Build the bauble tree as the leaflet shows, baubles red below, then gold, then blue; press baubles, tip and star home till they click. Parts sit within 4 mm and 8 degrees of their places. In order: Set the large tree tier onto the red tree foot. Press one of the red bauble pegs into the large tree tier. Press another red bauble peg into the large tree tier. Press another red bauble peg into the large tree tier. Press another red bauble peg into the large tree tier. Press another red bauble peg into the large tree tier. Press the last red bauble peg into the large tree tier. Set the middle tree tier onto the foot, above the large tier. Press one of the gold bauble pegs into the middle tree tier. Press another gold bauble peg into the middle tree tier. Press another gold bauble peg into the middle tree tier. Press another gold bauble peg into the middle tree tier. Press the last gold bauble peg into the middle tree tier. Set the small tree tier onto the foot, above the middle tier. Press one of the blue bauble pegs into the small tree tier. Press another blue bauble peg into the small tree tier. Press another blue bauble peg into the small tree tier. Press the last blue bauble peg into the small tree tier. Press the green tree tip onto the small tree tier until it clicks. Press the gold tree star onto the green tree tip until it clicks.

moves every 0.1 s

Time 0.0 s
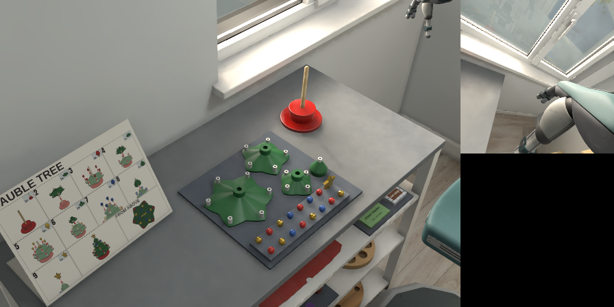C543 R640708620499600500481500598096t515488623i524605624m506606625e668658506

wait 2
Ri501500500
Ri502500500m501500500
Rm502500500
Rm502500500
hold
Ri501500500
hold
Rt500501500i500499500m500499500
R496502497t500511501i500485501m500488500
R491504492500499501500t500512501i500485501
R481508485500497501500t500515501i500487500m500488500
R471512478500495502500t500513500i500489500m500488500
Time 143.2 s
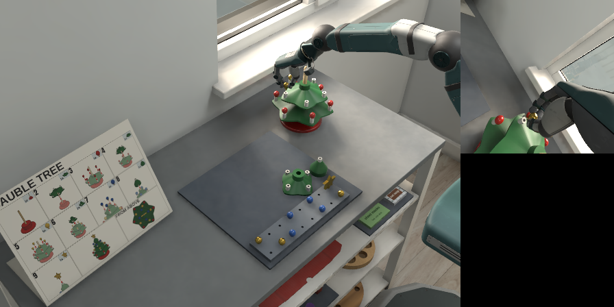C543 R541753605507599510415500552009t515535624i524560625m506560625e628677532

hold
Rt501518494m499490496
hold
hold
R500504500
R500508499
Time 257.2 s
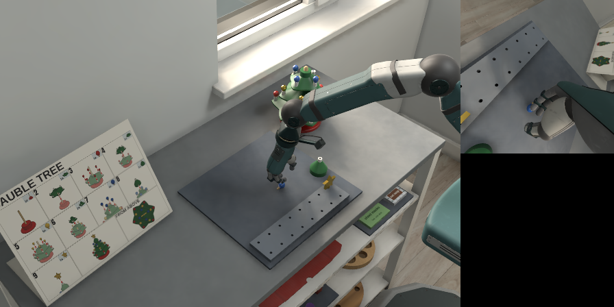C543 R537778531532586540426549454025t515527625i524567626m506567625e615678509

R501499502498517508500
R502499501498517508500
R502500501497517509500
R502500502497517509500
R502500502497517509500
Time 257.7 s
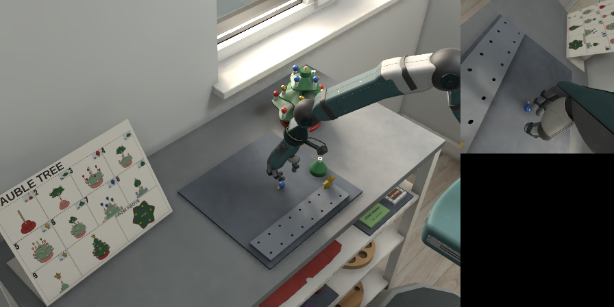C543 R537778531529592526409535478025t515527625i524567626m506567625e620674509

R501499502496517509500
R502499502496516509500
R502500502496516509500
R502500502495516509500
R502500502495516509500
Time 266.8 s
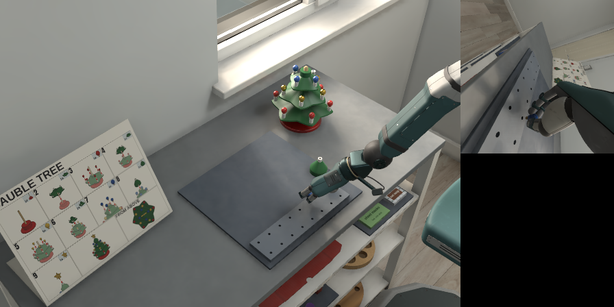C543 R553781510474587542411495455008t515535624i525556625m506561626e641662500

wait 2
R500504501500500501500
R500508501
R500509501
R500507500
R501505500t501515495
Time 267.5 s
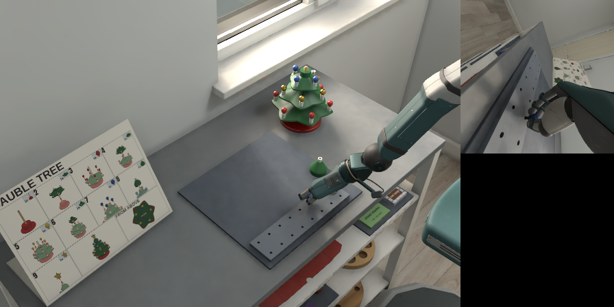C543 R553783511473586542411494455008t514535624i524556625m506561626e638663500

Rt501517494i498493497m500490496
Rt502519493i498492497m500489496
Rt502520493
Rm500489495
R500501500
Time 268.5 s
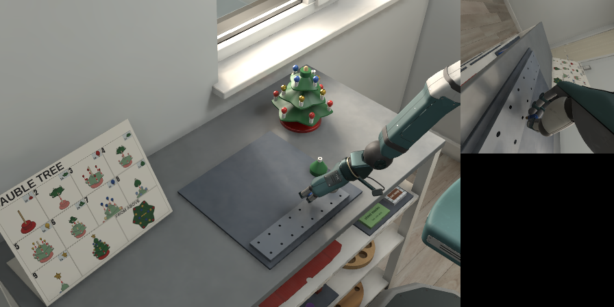C543 R553781511473587542411494455008t514536624i524556625m506561626e641663500

hold
Ri498494498
hold
hold
hold
R501501500500500501500
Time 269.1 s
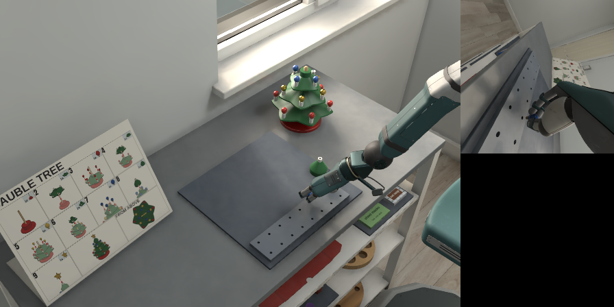C543 R553781511473587542411495455008t515536624i524556625m506561626e641662500

R501501500500500502500
R500501500501500502500
R500502500501500502500
hold
hold
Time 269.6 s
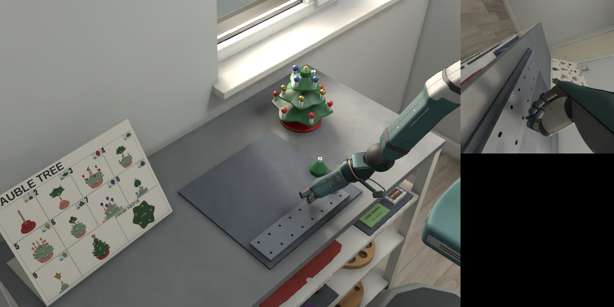C543 R553782511471586543411492455008t515536624i524556625m506561626e640663500

R500502500500500500500
R500505500
R500507500
R500506500
R501505500i499493497m500491496
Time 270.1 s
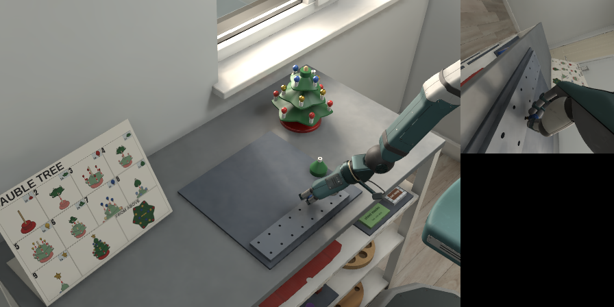C543 R553784511470585543411492455008t514536624i523556625m506561626e638663500

Rt501516494i499492497m500490496
Rt502519493i498492497m500489496
Rt502520492i498492497
Rm500488495
R500501500
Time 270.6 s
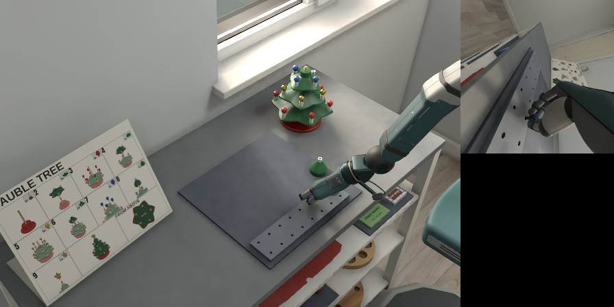C543 R553784511470585543411492455007t513536624i524555625m506562625e638664500

R500498500
R500495500
R501493500t502516494i498493497m500490496
R500494500t502513496i498495498m500491497
hold
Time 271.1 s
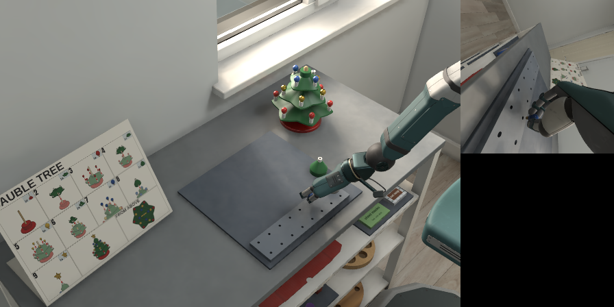C543 R553781511471586543411492455008t514536624i524555625m506561626e640663500

hold
hold
hold
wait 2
R501500500501499498500
R501500500502498497500
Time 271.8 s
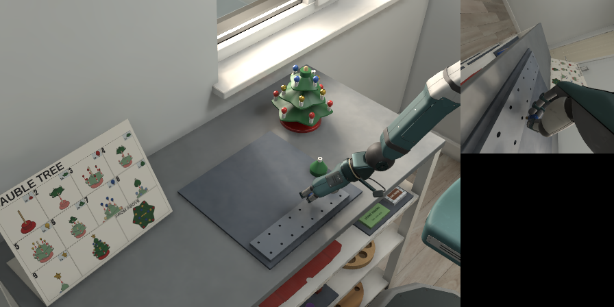C543 R553781511471586543411492455008t514535624i523556625m506561626e641663500

R501500499502497496500
R501501499502498496500
hold
hold
R500503500
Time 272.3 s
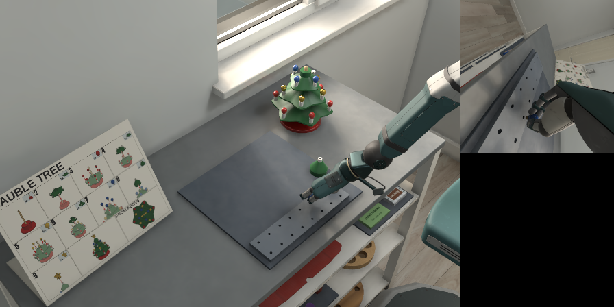C543 R554782510474586544412498452008t514535624i523556625m506561626e641662500

R500506500
R500507500
R500506500
hold
hold
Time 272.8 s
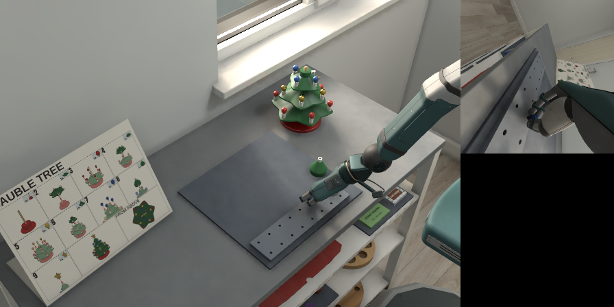C543 R554784510474586544412498452008t514535624i523556625m506561626e638663500

hold
R501502500
R500504500
hold
hold
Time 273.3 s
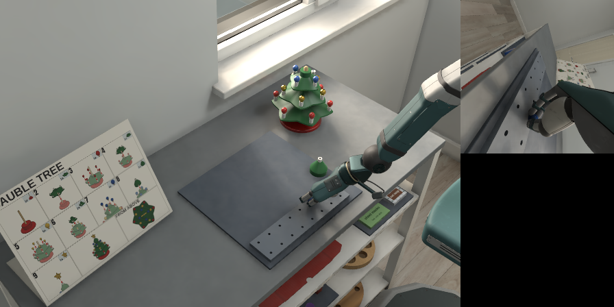C543 R554785510474586544412498452008t514535624i523555625m506561626e637664500

Rt501512496i499496499m500493497
Rt500504499i500499500m500498499
Rt500499500i500501500m500501500
Rt500497500i500504500m500503500
Rt500495500i500506500m500505500
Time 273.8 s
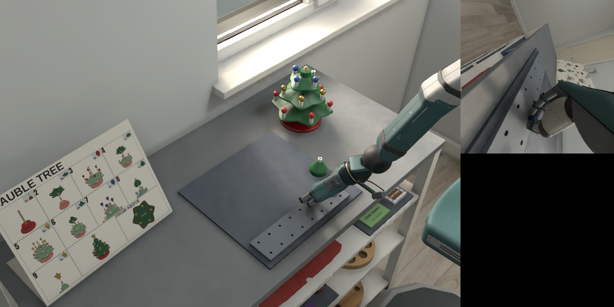C543 R554785510474586544412498452012t514532624i523556624m506563626e637664500

Rt501493500i500512501m500507500
Rt501495500i501513501m500503500
Rt501498500i501513501
Ri501510501
Ri501507501
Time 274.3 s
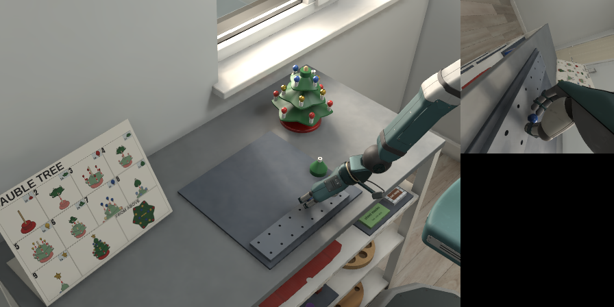C543 R554785510474586544412498452025t515527624i523568625m506567626e637664500

hold
hold
R500501501498502499500t500501500i501499501m500498500
R499501501496504498500i501498501
R498501502493508497500i500497501
R498501503490511496500t500503499i500499500m500498499
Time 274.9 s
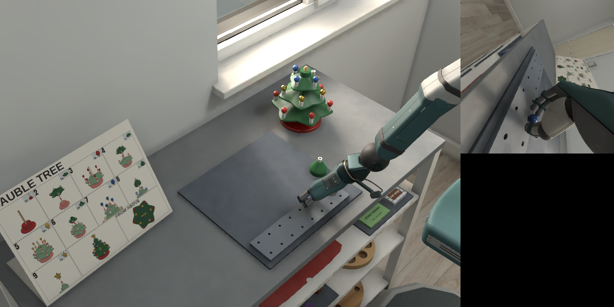C543 R553785510479590539409497459023t515528624i524567626m506565626e638664500

R498501504488513496500t500501500i500498500m500500499
R498501504488514496500i500498500
R498500503488515496500t500499500i500498500m500501500
R498500503488515496500t500499500
R498500504489515496500
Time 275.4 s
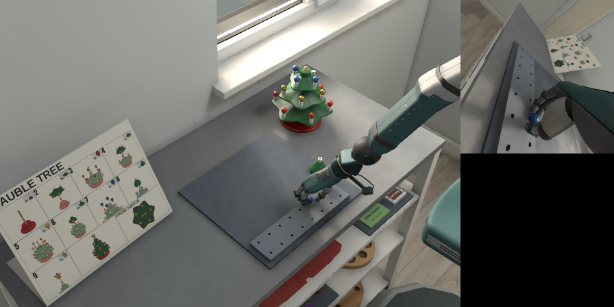C543 R553786511494597522401497484021t515528624i524564625m506565625e637664501

R498500504490513496500
R498499503493510497500
R499500501495507499500i500501500
R500500501
hold
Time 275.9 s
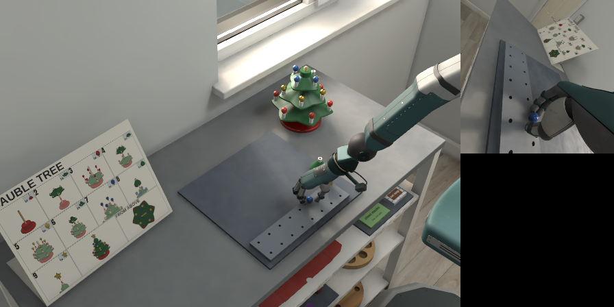C543 R553786511499599512400500498022t515528624i524565625m506565625e636664502

hold
hold
hold
R500499500
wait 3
Rt500505500i500495500m500496500
hold
Ri500495500m500496500
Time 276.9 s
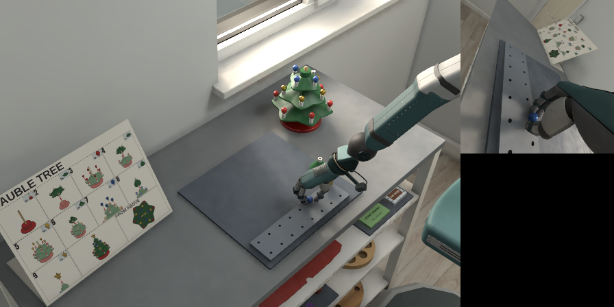C543 R553785511499599512400500498018t515530624i524563625m506563625e637664502

Rt500504500i500495500m500496500
Rt500499500i500499500m500495500
Rt501504499i500498499m500499499
R500500501t501512496i499495498m500496498
Rt502519493i498492497m500494496
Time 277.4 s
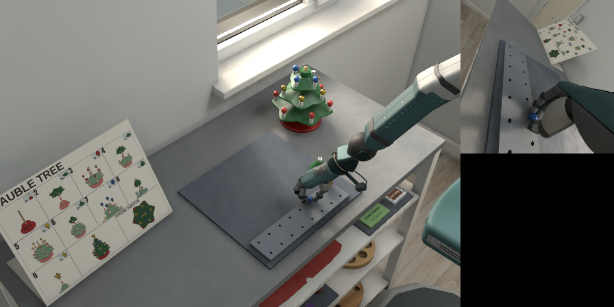C543 R553785512499599512400500498012t515533624i524560625m506560625e637664502

R500495500t501514496i499493498m500495498
R500488500t501514496i499492498m499494498
R501477504500501500500
R503466511500503499500i498492497m499493497
R507462523500506499500t502514495
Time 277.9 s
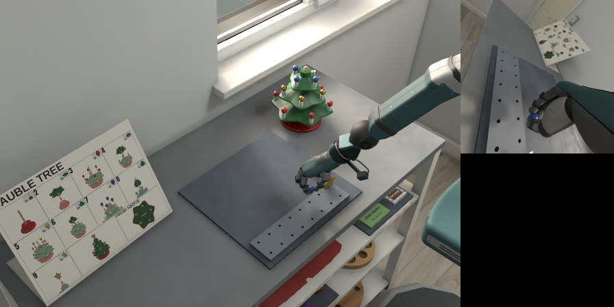C543 R553774514500599512400500500010t515534624i524559625m506560625e644662501

R512468536500509500500t502515495i498491497
R514475546500512500500t502517494m500493497
R515479551500513500500t502519493i498489496m500492496
R515480553500513500500
R516480554500513499500t502519493i498488496m500491496
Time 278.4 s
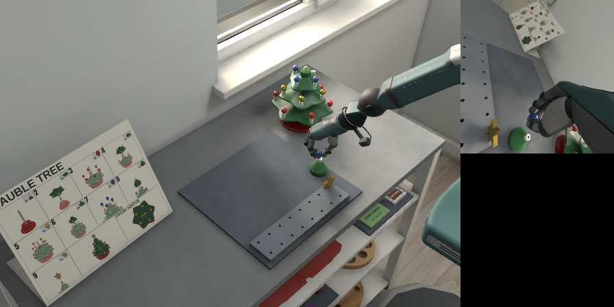C543 R560763535502599512402500519009t515535624i524559625m506559625e655659502

R517481555501513499500i498489496
R517481555501513500500
R517481555501513500500
R517481555501513500500
R516481555501512499500
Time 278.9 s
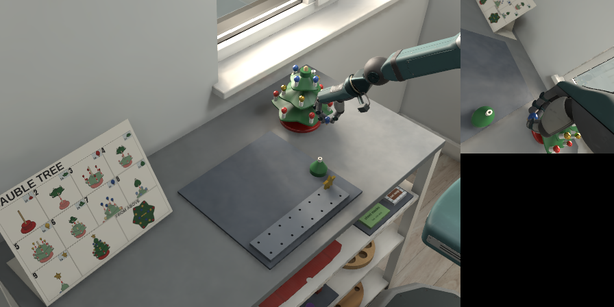C543 R568753561504599511409500541009t515535624i524559625m506559625e659658504

R514481555500511499500
R512481556500511500500
R509480556501510500500
R504480555501509500500
R499480555501507500500
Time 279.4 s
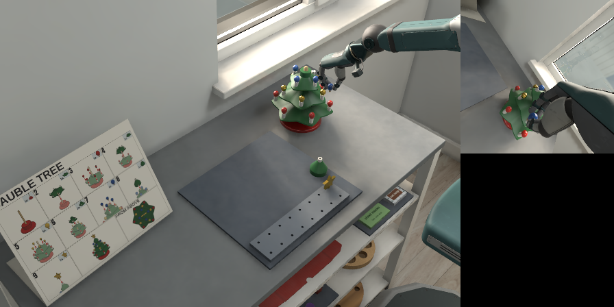C543 R572742588507599510418500558009t515535624i524559625m506559625e654660512

R492481554501506500500
R485481552500505500500
R482487547
R482500541501502500500
R487511530
